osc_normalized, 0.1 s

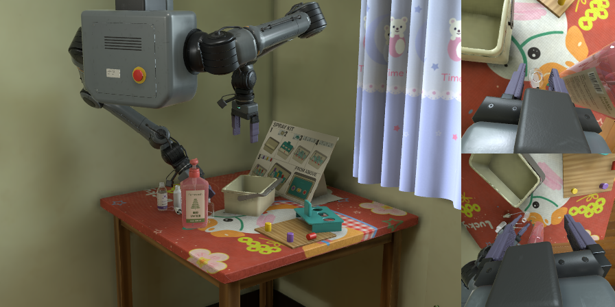R 422 -120 328, 13 4 -99, -42 -90 -9, 94. L 393 22 86, 6 -70 -71, -100 -9 0, 46. Base. Camera -1534 -1182 815, 84 48 -24, 50 -87 0

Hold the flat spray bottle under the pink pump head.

[0.000, 0.000, 0.000, 0.000, 0.000, 0.000, -1.00, 0.000, 0.000, 0.000, 0.000, 0.000, 0.000, 0.03, 0.000, 0.000, 0.000]
